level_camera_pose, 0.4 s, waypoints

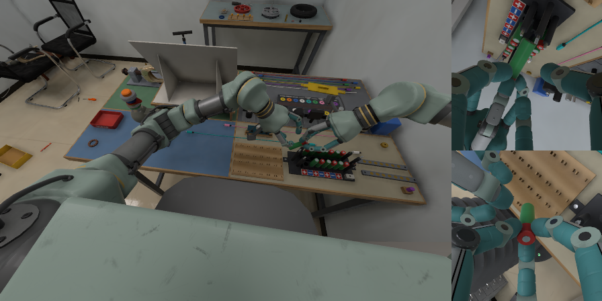R 277 434 296, -61 79 4, 79 62 -5, 12, tips 0 -14 146, 12 7 146, -13 7 147. L 222 427 313, 70 71 -10, -54 61 58, 36, tips 0 24 146, 22 -12 146, -23 -18 148. Base. Camera 616, 0 86 51, 100 0 0
R569608324439579504579562495012t500500500i500500500m500500500 L556607328570571490446561558036t500500500i500500500m500500500 B500500500

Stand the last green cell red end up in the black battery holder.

R581612321483599499596517521000t500514493i483490490m518489489 L547599329570571490446561558033m502505499
